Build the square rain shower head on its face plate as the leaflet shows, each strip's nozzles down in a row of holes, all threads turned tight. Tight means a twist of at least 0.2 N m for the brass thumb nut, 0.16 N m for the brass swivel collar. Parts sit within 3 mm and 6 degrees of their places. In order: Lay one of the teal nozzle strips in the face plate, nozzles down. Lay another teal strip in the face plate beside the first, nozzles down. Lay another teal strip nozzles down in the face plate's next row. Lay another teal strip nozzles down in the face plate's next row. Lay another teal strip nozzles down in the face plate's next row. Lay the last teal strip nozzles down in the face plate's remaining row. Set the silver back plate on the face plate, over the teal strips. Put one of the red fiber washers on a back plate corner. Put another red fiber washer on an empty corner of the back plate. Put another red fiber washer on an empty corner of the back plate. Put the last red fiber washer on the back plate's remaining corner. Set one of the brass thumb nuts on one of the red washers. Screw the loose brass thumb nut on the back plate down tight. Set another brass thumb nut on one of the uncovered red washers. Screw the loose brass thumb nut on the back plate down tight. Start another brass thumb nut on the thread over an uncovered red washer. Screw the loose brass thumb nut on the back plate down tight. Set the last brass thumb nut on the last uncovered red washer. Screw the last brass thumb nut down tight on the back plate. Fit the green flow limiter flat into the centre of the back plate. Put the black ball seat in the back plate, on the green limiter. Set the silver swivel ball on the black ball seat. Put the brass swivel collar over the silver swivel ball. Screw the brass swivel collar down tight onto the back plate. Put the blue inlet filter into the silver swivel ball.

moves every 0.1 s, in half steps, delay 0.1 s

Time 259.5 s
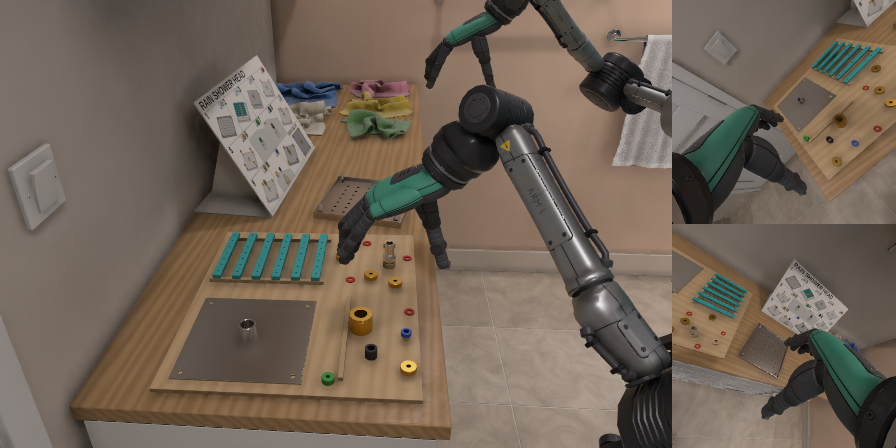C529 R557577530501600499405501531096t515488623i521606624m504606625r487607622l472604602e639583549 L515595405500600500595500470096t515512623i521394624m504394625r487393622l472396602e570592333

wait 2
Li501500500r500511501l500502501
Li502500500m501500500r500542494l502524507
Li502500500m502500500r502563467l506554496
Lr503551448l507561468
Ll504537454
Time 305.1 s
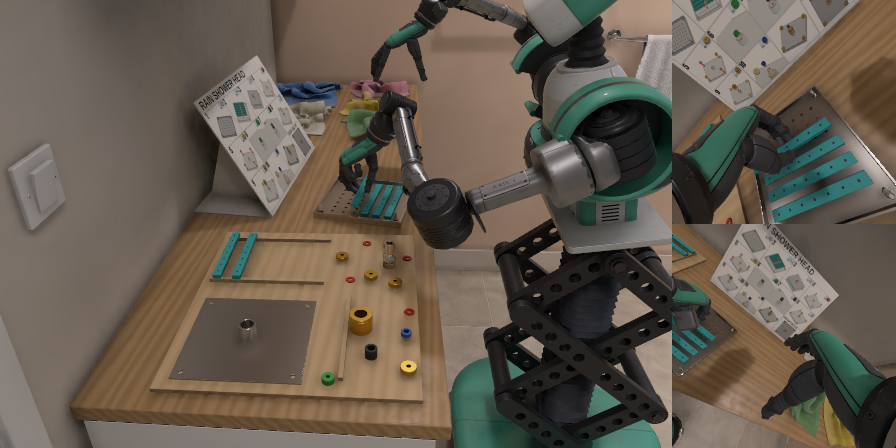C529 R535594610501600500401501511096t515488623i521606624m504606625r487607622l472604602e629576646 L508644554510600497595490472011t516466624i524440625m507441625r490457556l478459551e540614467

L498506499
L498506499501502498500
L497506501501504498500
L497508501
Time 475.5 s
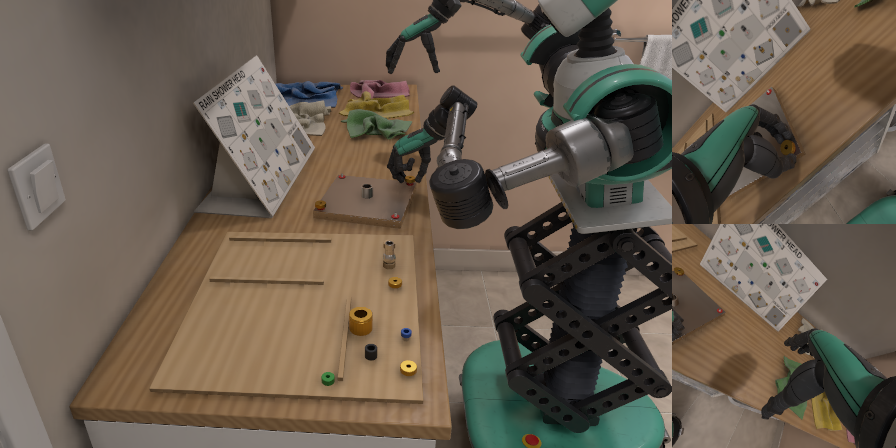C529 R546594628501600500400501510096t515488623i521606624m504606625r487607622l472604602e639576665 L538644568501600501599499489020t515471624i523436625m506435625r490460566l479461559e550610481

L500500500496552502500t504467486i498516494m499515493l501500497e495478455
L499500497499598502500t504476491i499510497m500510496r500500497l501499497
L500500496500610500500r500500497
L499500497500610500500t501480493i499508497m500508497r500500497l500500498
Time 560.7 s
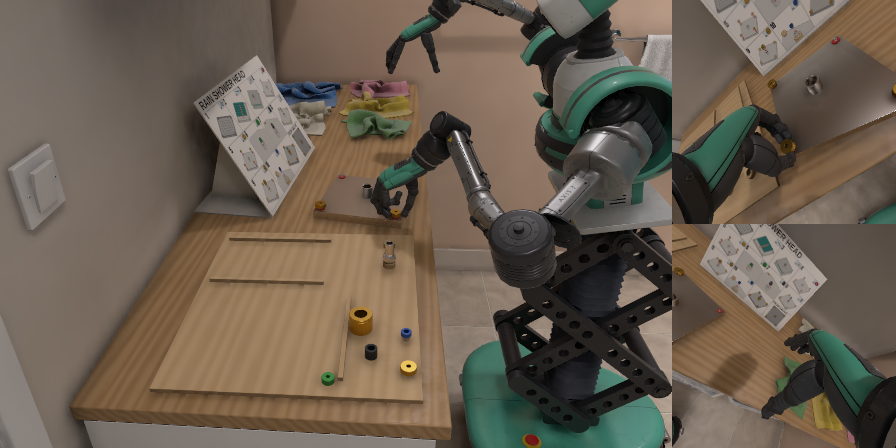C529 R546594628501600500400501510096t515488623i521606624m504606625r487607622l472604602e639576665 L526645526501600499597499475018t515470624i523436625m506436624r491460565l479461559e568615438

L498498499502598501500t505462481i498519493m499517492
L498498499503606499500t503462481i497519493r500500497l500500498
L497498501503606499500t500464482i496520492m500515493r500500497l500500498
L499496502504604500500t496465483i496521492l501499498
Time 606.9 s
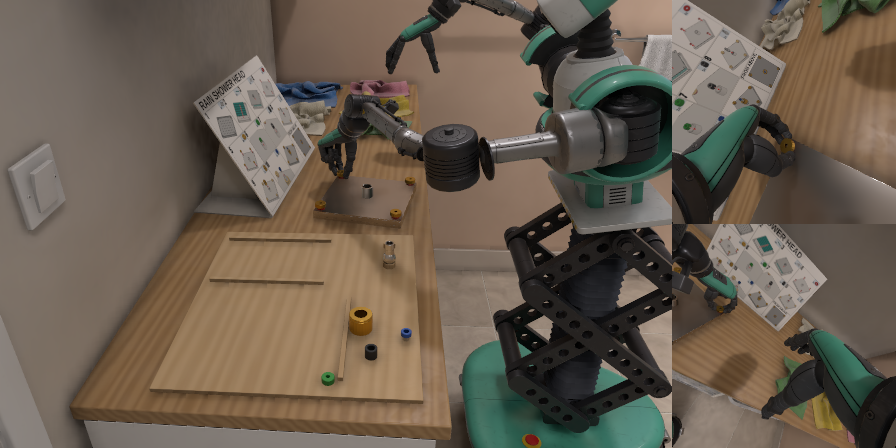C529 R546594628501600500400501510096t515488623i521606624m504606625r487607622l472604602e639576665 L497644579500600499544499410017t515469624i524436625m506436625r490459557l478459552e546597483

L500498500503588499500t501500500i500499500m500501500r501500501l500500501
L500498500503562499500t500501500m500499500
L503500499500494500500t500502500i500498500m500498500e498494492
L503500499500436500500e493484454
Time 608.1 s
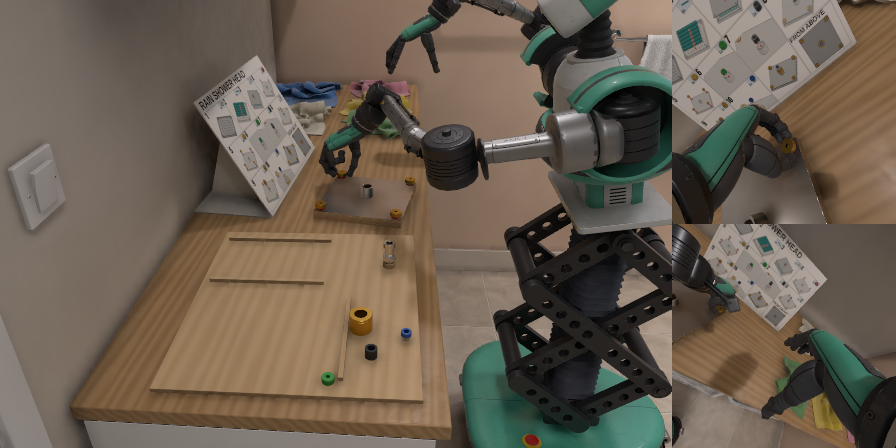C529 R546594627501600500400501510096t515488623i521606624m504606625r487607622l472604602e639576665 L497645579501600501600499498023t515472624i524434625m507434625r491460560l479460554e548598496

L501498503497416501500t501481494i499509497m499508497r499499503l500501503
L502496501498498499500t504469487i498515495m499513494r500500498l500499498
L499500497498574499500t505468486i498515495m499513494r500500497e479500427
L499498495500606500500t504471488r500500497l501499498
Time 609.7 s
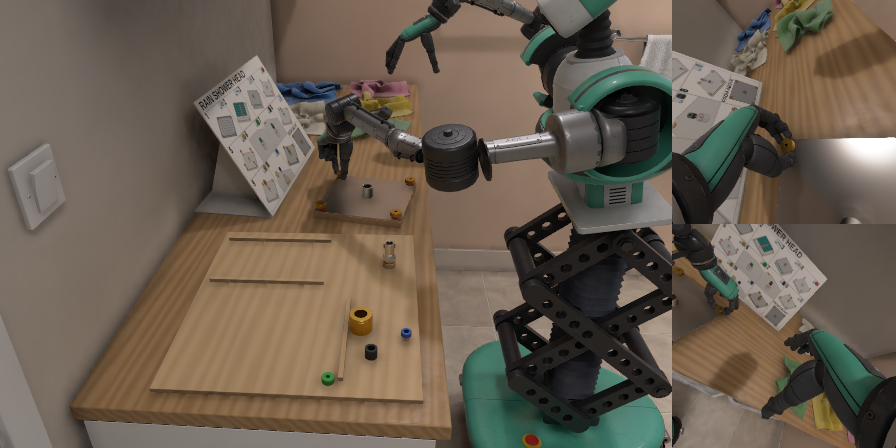C529 R546594627501600500400501510096t515488623i521606624m504606625r487607622l472604602e639576665 L497645579500600499538499407022t516470624i524433625m506433625r490460559l478459554e546595483

L502498501500414500500i500501500e503518495
L502500501500406500500
L501498503500398500500
L499498502500394500500
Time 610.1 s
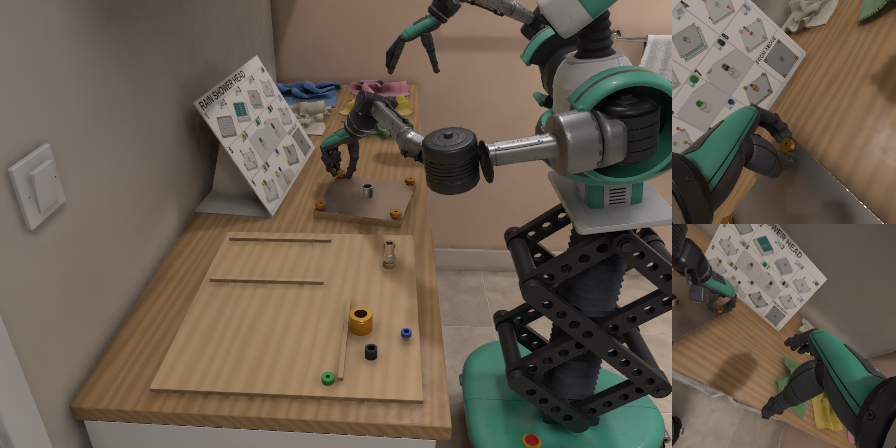C529 R546594628501600500400501510096t515488623i521606624m504606625r487607622l472604602e639576665 L497645579501600500588499453023t516471624i524433625m506433624r490460559l478459554e546597486

L500500500499390502500t499500501i500503500m501501501r500500507l500502506
L500500500497390501500t499498501i500504500m501503501e520492603
L502500501498400499500m501504501e524476603
L502500501497472501500t501488496i499506498m500505498r500500501l501500500
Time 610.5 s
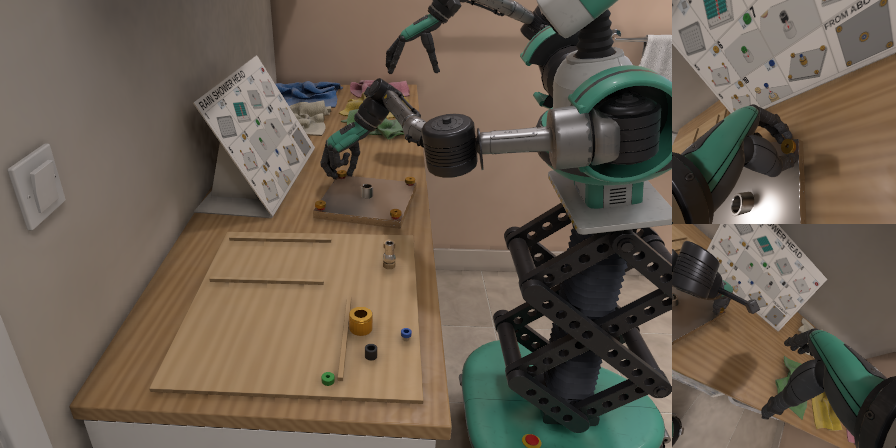C529 R546594628501600500400501510096t515488623i521606624m504606625r487607622l472604602e639576665 L497645580500600501595500530020t514471625i524436626m507436626r490460566l478461559e550595505

L501500498497556501500t503476491i498511496m499509495r500500497l501499498
L500498496498600499500t503479492
L500498496500610500500t501483494i498510497m500507497r500500497l501500497
L501498498500608500500t500484495m500506498r500500497l501500498
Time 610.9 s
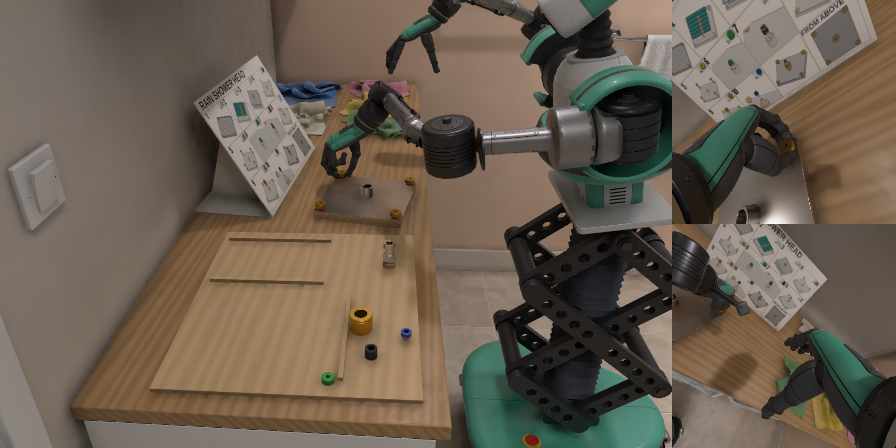C529 R546594627501600500400501510096t515488623i521606624m504606625r487607622l472604602e639576665 L497645579500600499598500482016t517468624i524436625m506437624r490460563l479461557e547595495

L501498498501606498500t499485495i498510497l500500498
L501496498503600499500t499487496m500506498r500500497l500500498e498506464
L501496498503594499500t499488497i499509498m500506498r500500497l500500498e499498486
L498496499503590499500t500493498i499506499m500504499r500500499
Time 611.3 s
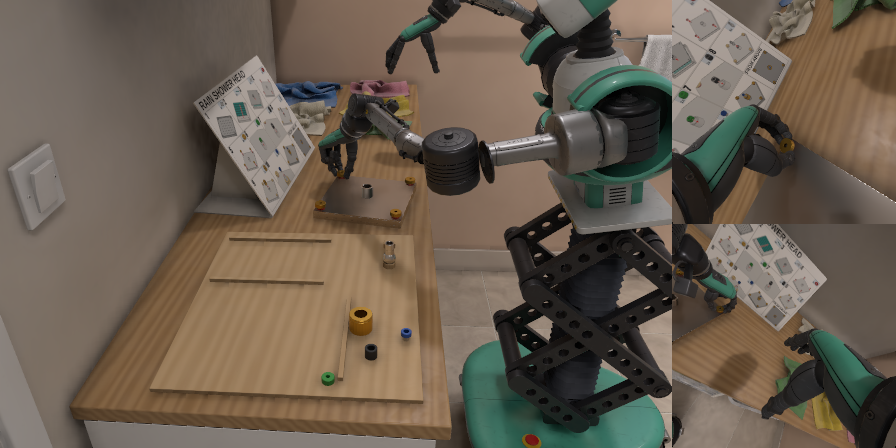C529 R546594628501600500400501510096t515488623i521606624m504606625r487607622l472604602e639576665 L497645579500600499551499414017t515468624i524436625m506436625r491460560l479461554e546597483

L500496500502588501500t501499500i500501500m500501500r500500501l500500501
L500498500502584501500t501500500i500499500m500499500
L500498500501530498500t500501499i500498499
L503498499501460498500t500502499i500498499m500498499r500500501
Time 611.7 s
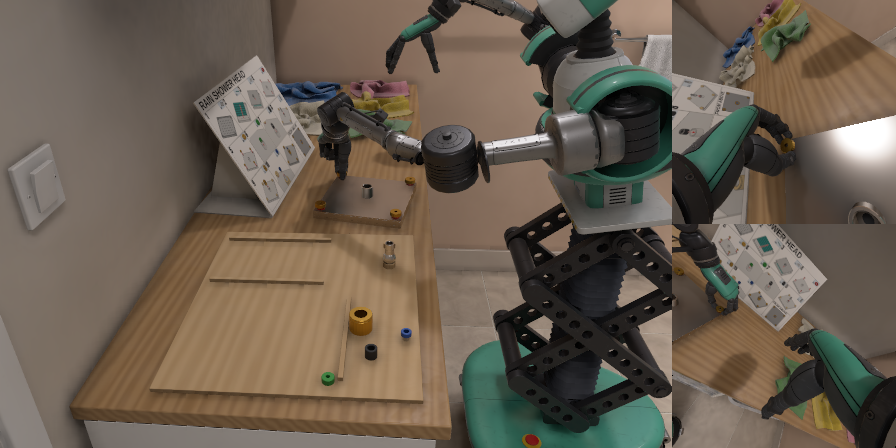C529 R546594628501600500400501510096t515488623i521606624m504606625r487607622l472604602e639576664 L497645579500600500505500400020t516470624i524435626m506435625r491460560l479461555e547599490

L501498498500420500500e493480449
L503500499500412500500t500501500e497488466
L503500499501412498500e502508489
L502500501501406498500
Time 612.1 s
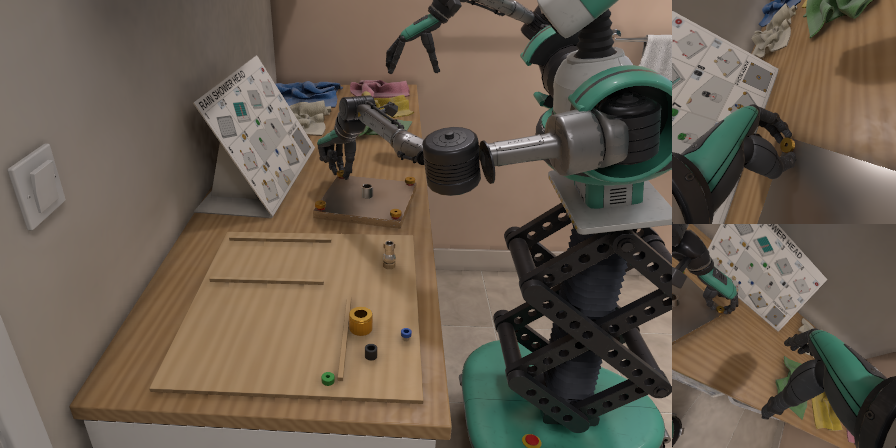C529 R546594627501600500400501510096t515488623i521606624m504606625r487607622l472604602e639576664 L497645579500600500562499422023t516471623i525433625m506433624r491460561l479461555e546598483

L501500503500400500500m500501500
L501498503499394502500
L501498503497390501500t499502501i499500501m500499501r499500505l500500504
L499500502498390499500t499498501i499504501m500503501e516488598
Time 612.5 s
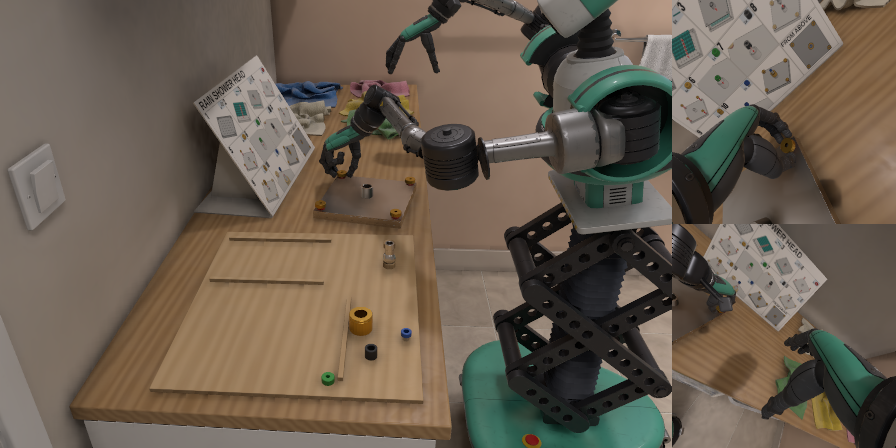C529 R546594627501600500400501510096t515488623i521606624m504606625r487607622l472604602e639576665 L497644579500600501599500488024t516472624i524432625m506433625r491460562l479461556e547598494

L502502501498390499500i499505500e524474608
L503498499497422501500t500493499m500504499r500499501
L503496499497466501500t502485495i499506497m500506497r500499498l501500498
Lt502490497i499504498m500503498r500500497
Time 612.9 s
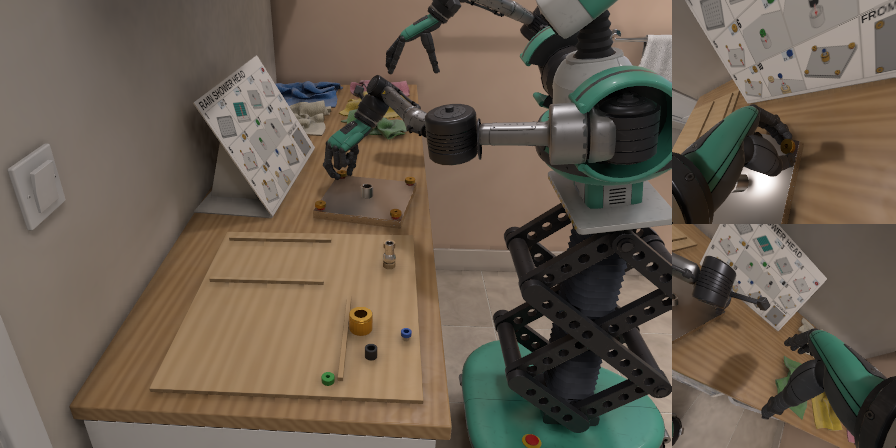C529 R546594628501600500400501510096t515488623i521606624m504606625r487607622l472604602e639576665 L497645580500600500591500543018t514470624i524436625m506437625r490460565l479461559e551595510

Lt502489497i499506498m500504499r500500497l501500497
L499498497498502499500t502486496i499508498m500506498r500500497
L498498499500532500500t503481494i499511497m500508497r500500497l501500498
L498498499500576500500i499510497r500500497l500500498e474498419
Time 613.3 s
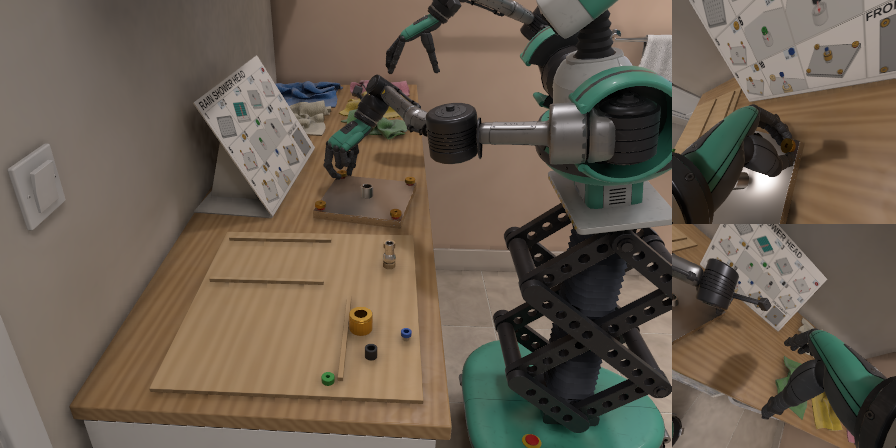C529 R546594628501600499400501510096t515488623i521606624m504606625r487607622l472604602e639576665 L497645579500600500594500534017t514470624i524437625m506438624r490460562l479461556e550595507

L501498498500604500500t503483495i499508498m500505498r500500497l500500498
L501498498500612500500t502485496m500504499l500500498
L503498499501610498500t501487496i499507498m500503499r500499497l500499498e490504415
L503498499503606499500t500489497i499506498m500502499
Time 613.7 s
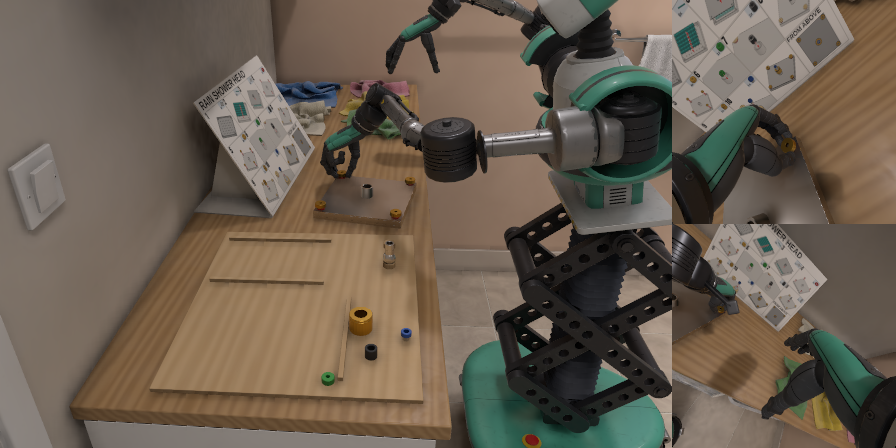C529 R546594627501600500400501510096t515488623i521606624m504606625r487607622l472604602e639576664 L497645579500600499594500466017t516469624i524436625m506438625r490460559l479460553e546595491

L503498499503602499500t500492498i499506499l500499498e498500457
L503498499503596499500t500494499i499505499r500499499l500499499
L500498500503590499500t500496499i499504499m500502499
L502498501503588499500t500499500i500502500m500501500l500500501
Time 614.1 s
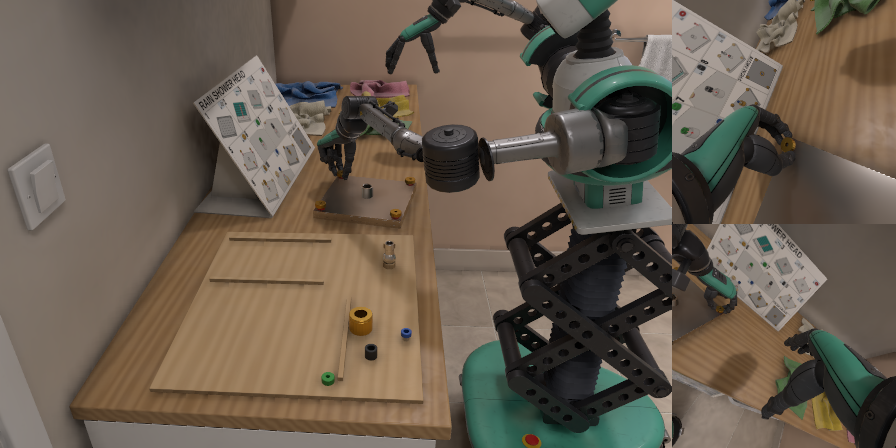C529 R546594628501600500400501510096t515488623i521606624m504606625r487607622l472604602e639576665 L497645579500600499539499408018t515468624i524434626m506437625r490459557l478459551e546597483

L500498500501588498500t500501500i500500499m500499500r500501501
L502498501501544498500i500499500m500499500
L506498501503472499500t500502500m500498500e497492475
L504498498500426500500t500502500i500498500m500498500
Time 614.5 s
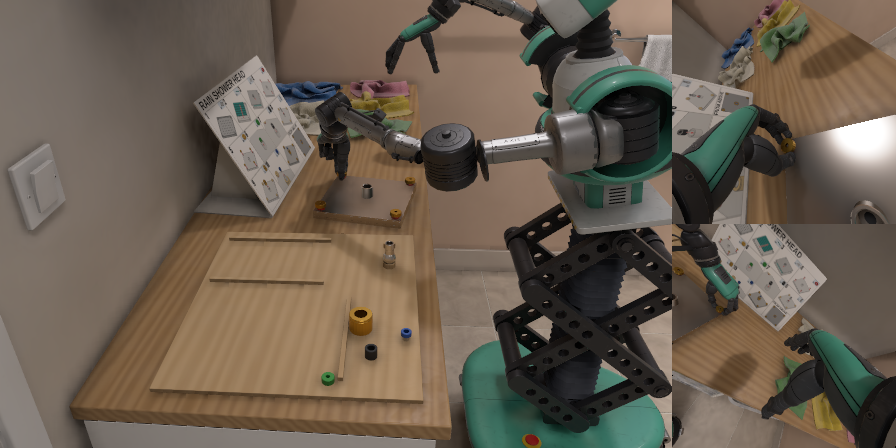C529 R545594628501600500400501510096t515488623i521606624m504606625r487607622l472604602e639576665 L497645579500600499508499400021t515470624i524433626m506435625r490460558l478459552e547599490

L504500498500414500500i500499500e495484462
L503502502500412500500e501512487
L501500503500408500500e504522509
L501498503500400500500
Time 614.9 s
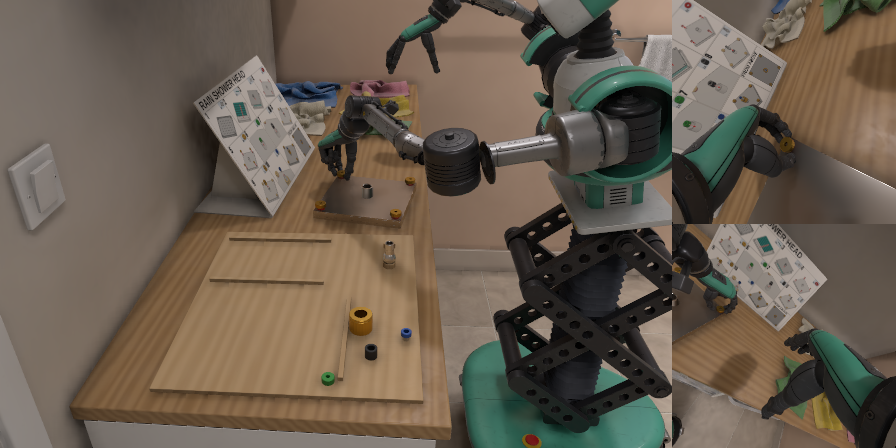C529 R546594627501600500400501510096t515488623i521606624m504606625r487607622l472604602e639576664 L497645579501600500573499431024t515472624i524432626m506433625r490460558l478459552e546598483

L502498501500394500500t500501500
L499498502499392502500t500502500r500500503l501502503
L499500502497390501500t500499500i499503499m500501500r500500508l501502507e513476594
L501500503498390499500t501491498i499506499m500504499l501501506e522468607
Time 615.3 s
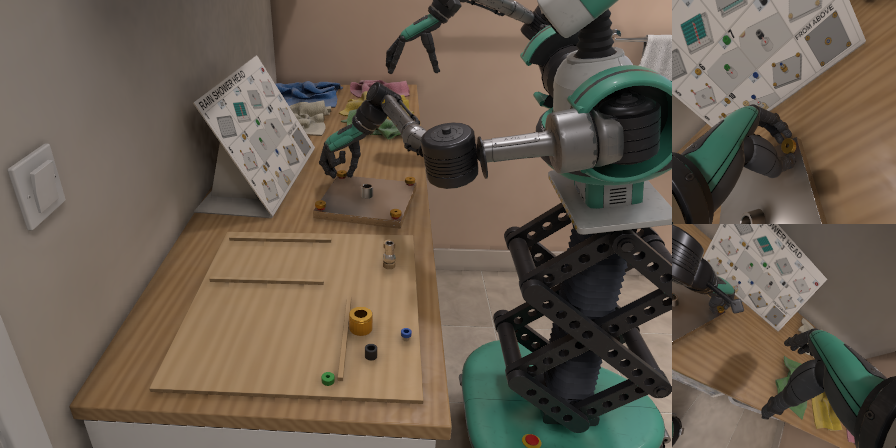C529 R546594627501600500400501510096t515488623i521606624m504606625r487607622l472604602e639576665 L497645579501600501600499505025t515473624i524432626m506433625r490460561l479461555e548597498

L500496500497438501500t500498500i500503500m500502500l500500504
L503498499497526501500t501494499i500502500m500502500
L499500497498588499500t503484495i499507498m500506498r500500498l500499498
L500500496500608500500t503476491i498511496m500510495r500500497l501500497
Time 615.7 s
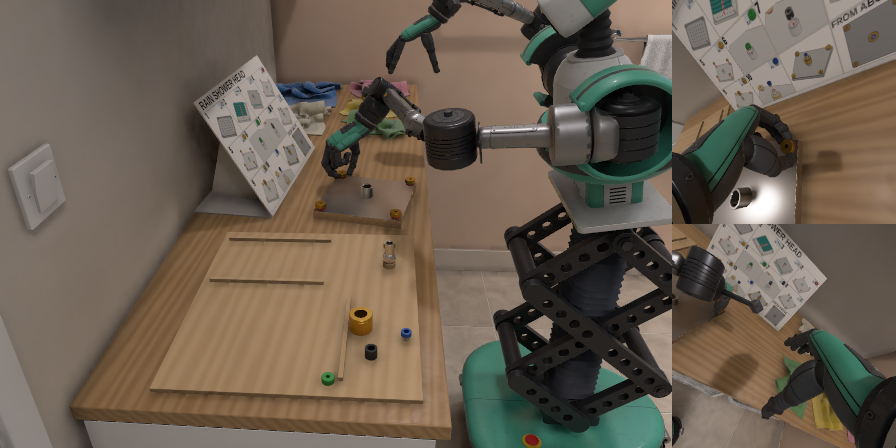C529 R546594628501600499400501510096t515488623i521606624m504606625r487607622l472604602e639576665 L497645580500600500599500511020t515470624i524435625m506436625r490460565l479461559e549595502

L500498496500610500500t501480493i498509497m500508497l501500497
L501498498500608500500t498481494i499510497r500500497l501500498
L500498500503604499500r500500497l500500498
L500498500503596499500t496484495l500500498e499500478
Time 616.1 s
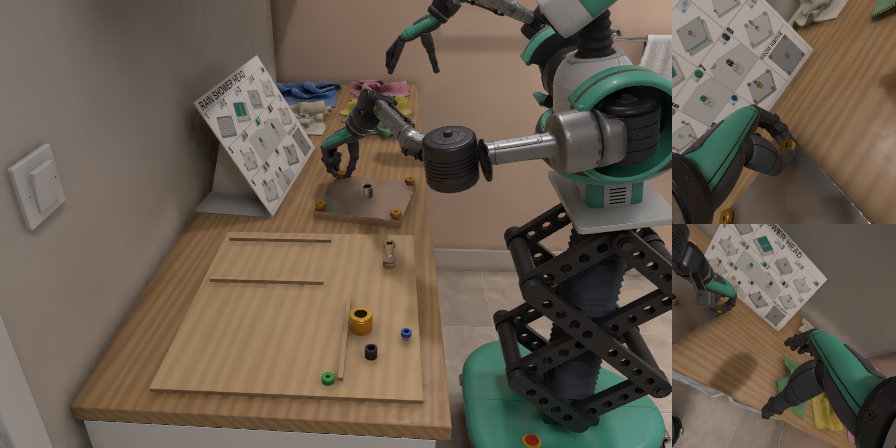C529 R546594628501600500400501510096t515488623i521606624m504606625r487607622l472604602e639576665 L497645579500600499570499429016t518467624i524435625m506437624r491460561l479461555e546598483

L500498500503590499500t496487496i499508498m500506498r500500498
L500498500500590500500t498495498i499503499m500502499r500500501l501500500
L502498501500592500500t499500500i499500500m500499500l500500501
L505498503503566499500t500502500i499500499m500497500
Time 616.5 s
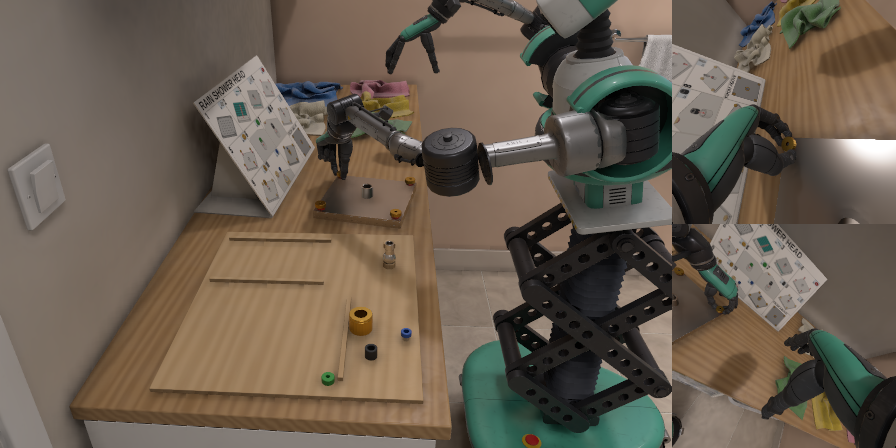C529 R545594627501600500400501510096t515488623i521606624m504606625r487607622l472604602e639576665 L496645579499600499519499402017t518467624i524433626m505438624r491460560l479461554e546599485

L505498503503518499500t500502500i500500499m501497500l500500501
L503498499501484498500t499501500i500499500
L501498498501472498500m500499500
L500500500500470500500m500499500e497492475
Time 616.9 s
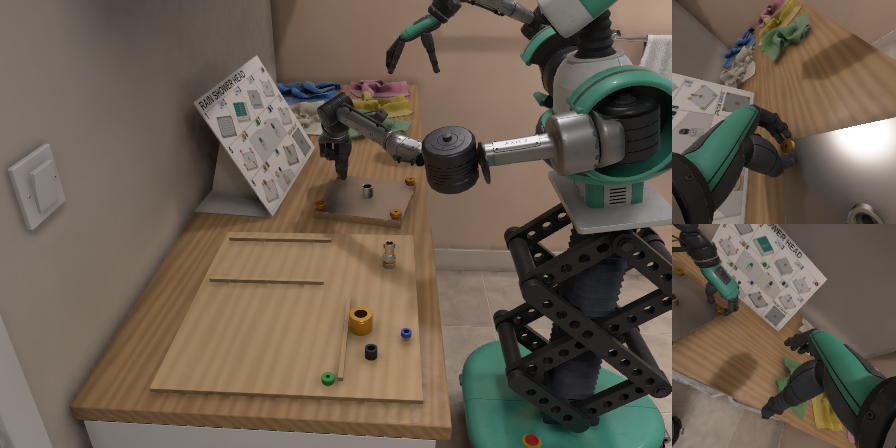C529 R546594628501600500400501510096t515488623i521606624m504606625r487607622l472604602e639576665 L497644579500600500508500400022t518471624i524433625m506434625r491460561l479461556e547600489

L500500500500470500500i500501500
L500498500500470500500
L501498498500464500500m500501500
L501500498498444499500e500502484
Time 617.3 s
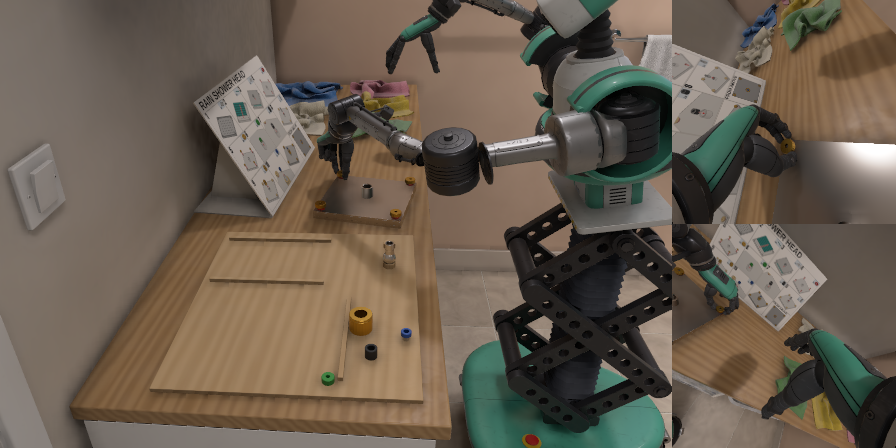C529 R546594628501600500400501510096t515488623i521606624m504606625r487607622l472604602e639576665 L497644579500600500535500406022t518471624i524433625m506434625r491460561l479461556e546598484

L502500501500424500500t499502500m500500501r500500501l500500501e503514495
L502500501500410500500m500500501
L502498501500400500500m500500499r500500501
L500500500498394499500m500500499r500500501l500500501
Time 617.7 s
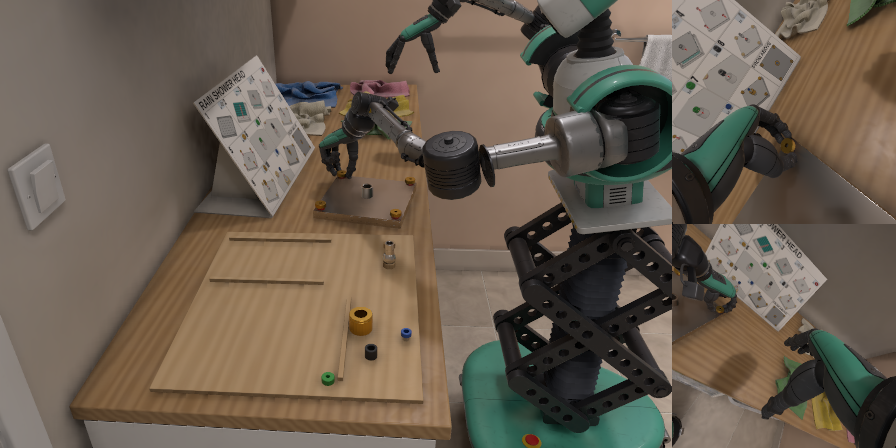C529 R546594627501600500400501510096t515488623i521606624m504606625r487607622l472604602e639576665 L497645579501600500585500447024t517472624i524433625m506434625r491460562l479461556e547599485

L499500502498392499500
L501500503497390501500t498500500m500499501r499500503l500500503e512476593
L502500501497390501500t499490498i499505499m500503500r499500502l500500502e521468608
Lt498499500i500502500m500501501r500500502l500500502
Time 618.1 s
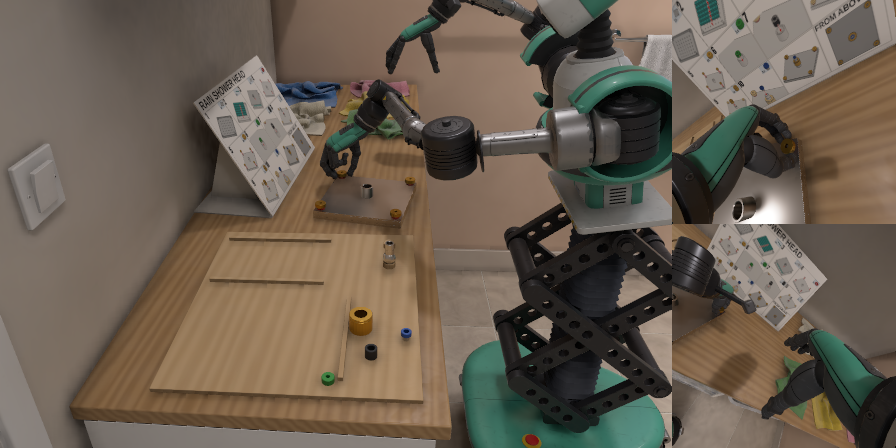C529 R546594627501600500400501510096t515488623i521606624m504606625r487607622l472604602e639576665 L497645579500600501599500515024t516472624i524433625m506433625r490460564l479461558e548597498

L503498499497526501500t500495499i500502499m500502499r500500501
L500500496498588499500t502483495i499508498m500507497r500499498l501500498
L500500496500610500500t503472489i498513495m500512494r500500497e480500402
L500500496500610500500i498514496r500500497
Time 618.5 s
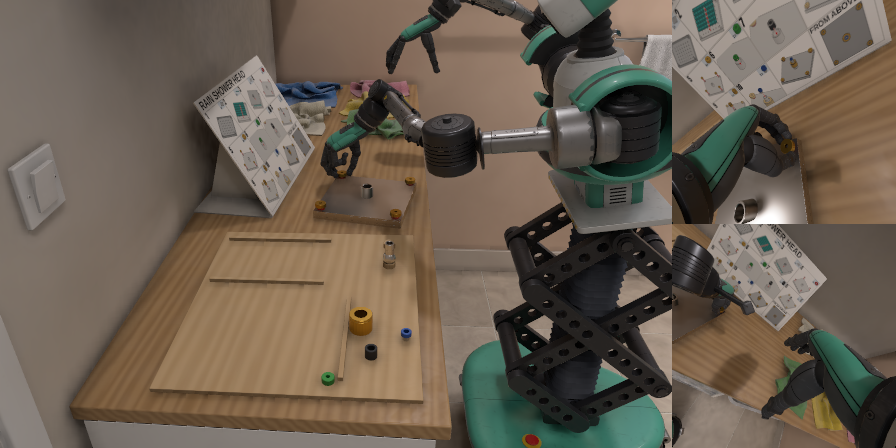C529 R546594627501600500400501510096t515488623i521606624m504606625r487607622l472604602e639576664 L497645579500600500598500480016t518468624i523436625m506437624r490460564l479461558e547596492

L501498498500608500500t500473489i498515495m500510496r500500497l501500497
L502498501501604498500t496476490m500508497r500500497e497502454
L501498503503598499500t492479492m500507498e497494477
L502500501500466500500t490480492m500506498r500500497l500500498e502504513
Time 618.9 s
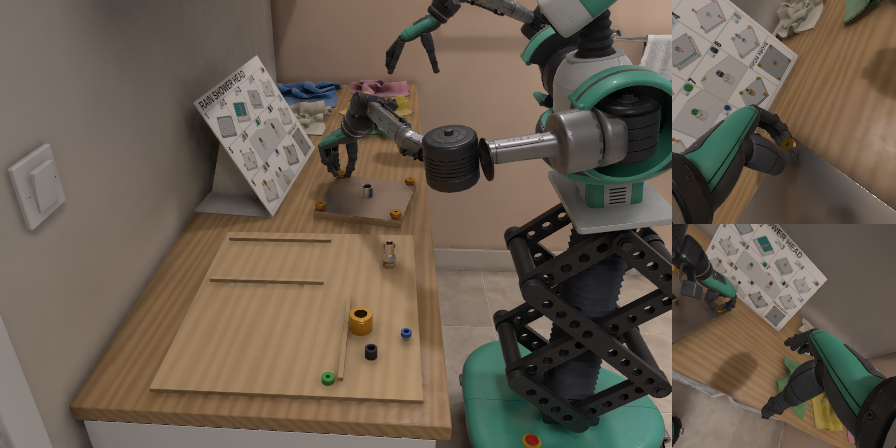C529 R545594627501600500400501510096t515488623i521606624m504606625r487607622l472604602e639576664 L497645579500600499557499418014t525466623i523434625m506440623r490460560l479461555e546596483

Lt488480492l500500498
Lt488480492r500499497l500500498
hold
Li498514495l500499499
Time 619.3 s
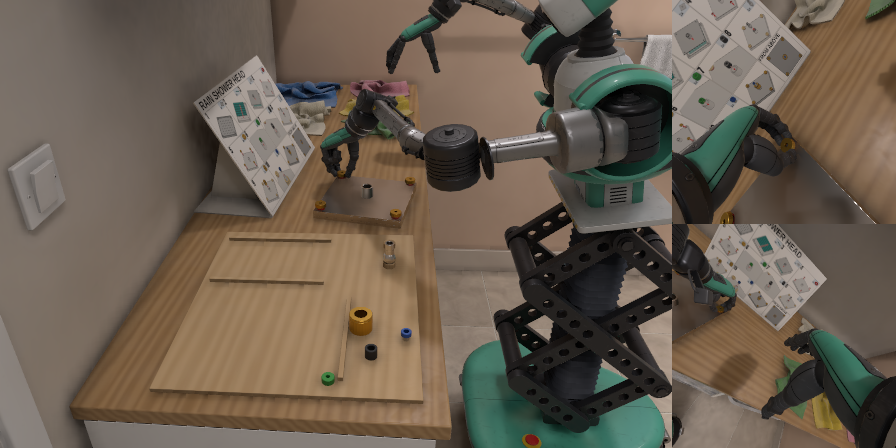C529 R546594628500600500400501510096t515488623i521606624m504606625r487607622l472604602e639576664 L497645579500600499581499441015t519467623i523435625m505438624r490460558l479461553e546597485

Lt496488496i499508498m500505499
Lt500499500i500501500m500501500r500500501l500500501
Lt500501500i500499500m500499500l500501501
Lt500501500i500498500m500498500
Lt499501500i500498500m500497500
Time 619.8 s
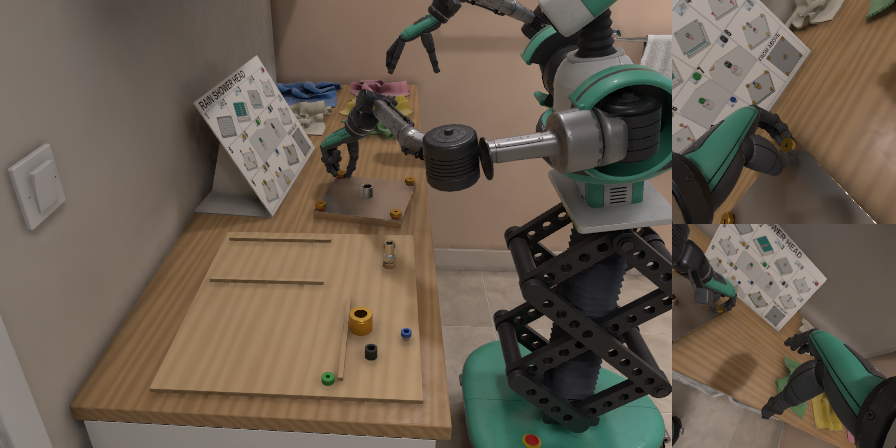C529 R546594628501600500400501510096t515488623i521606624m504606625r487607622l472604602e639576664 L497645579500600499580499441020t520469624i524433625m505436624r490459558l478461553e546597485

Lt499502500i500498500m500497500
Lt498507500i500496500m500494501r500500502l501500502
Lt497507500m501496501r500501504l500500503
Lt497505500i500499500m501497501l500500503
Lr500502503
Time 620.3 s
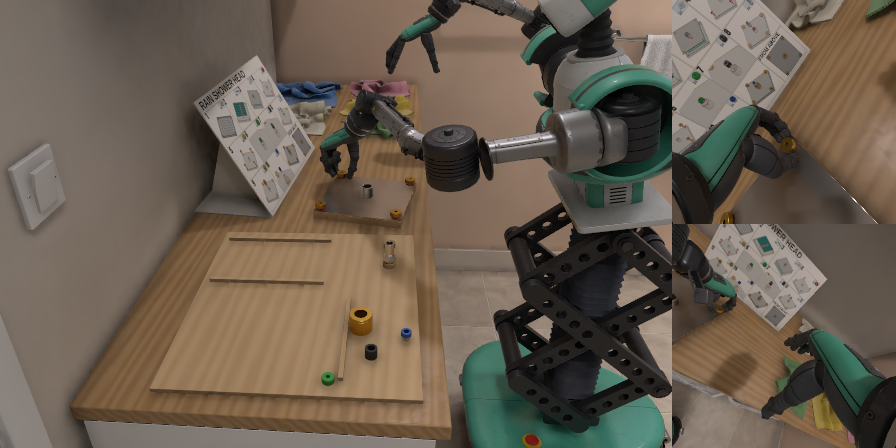C529 R546594628501600500400501510096t515488623i521606624m504606625r487607622l472604602e639576664 L497645579500600499580499440030t518475624i524429625m506431625r491460560l479461555e546597485

L500498500502484501500m500499500r500500502l501500502
L502498501502448501500t499500500r500500502
L502498501500422500500l500500502
L499498502500414500500r500500502l500500502e507492562
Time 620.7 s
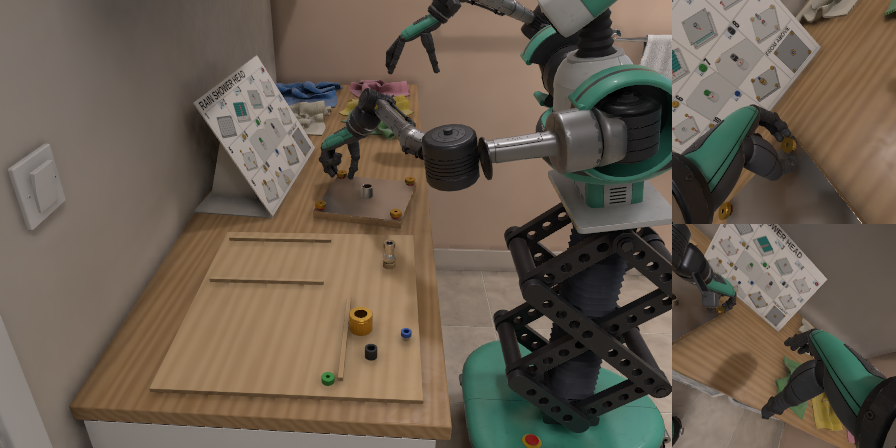C529 R546594627501600500400501510096t515488623i521606624m504606625r487607622l472604602e639576664 L497645579500600500593500462032t516477624i524430625m506430625r491461564l479461558e547597490

L499498502499428502500
L500498500499462502500r499499501
Lr499499501
hold
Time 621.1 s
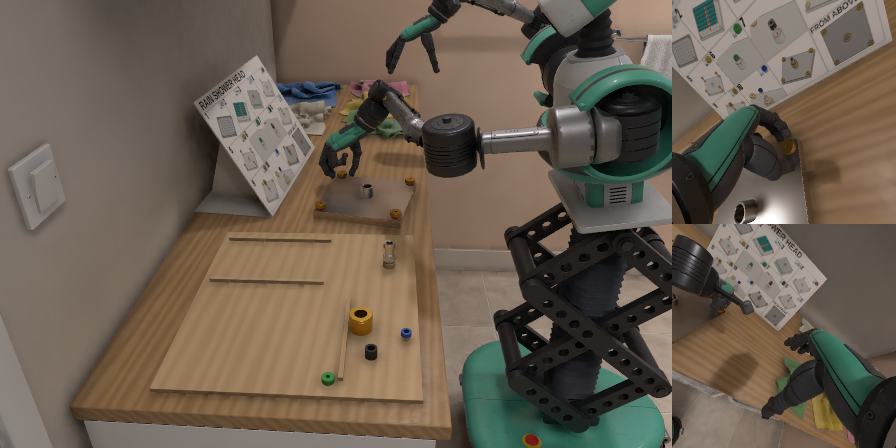C529 R546594628501600500400501510096t515488623i521606624m504606625r487607622l472604602e639576665 L497645579500600500600500503032t515477624i524430625m506430625r490460565l479461559e548596498

Li500501500
Lt500492499i499504499m500504499r500500499l500500499
Lt500499500i500501500m500501500r501500500l501500500
Lt500492499i500505499m500504499r500500499l500500499
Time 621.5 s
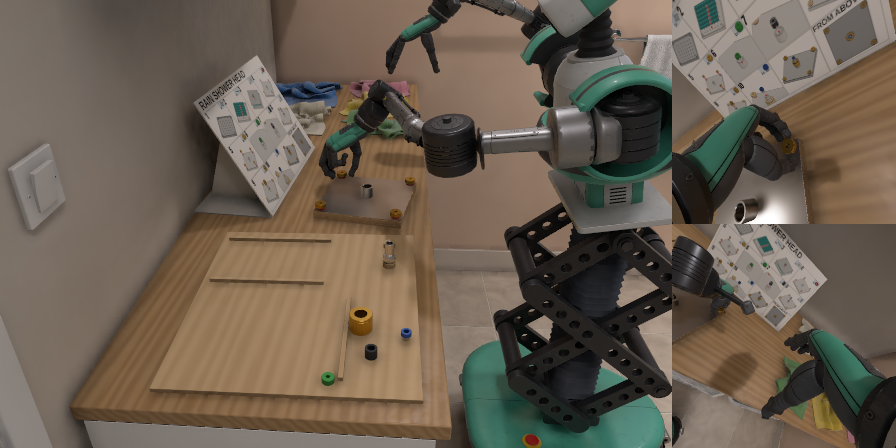C529 R546594627501600500400501510096t515488623i521606624m504606625r487607622l472604602e639576664 L497645579500600500600500502029t515475624i524431625m506430625r490460566l479461559e548596498

Lt500502501i500499501m500499501r500500501l500500501
hold
Lt500504501
Lt500502500i500499500
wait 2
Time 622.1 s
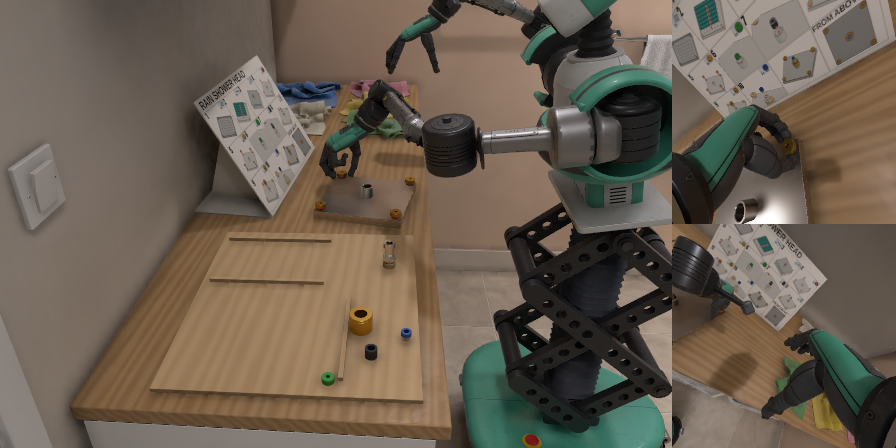C529 R546594628501600500400501510096t515488623i521606624m504606625r487607622l472604602e639576664 L497645579500600500600500502029t515475624i523431626m506431626r490460566l478461560e548596498

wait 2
L499500502
Lt500498500i500503500m500503500
L501500503t500497499m500502499
Lt501484496i499508498m500508497r500500498l501500498
Lt500496500i500503500m500503500r500500499l501500500
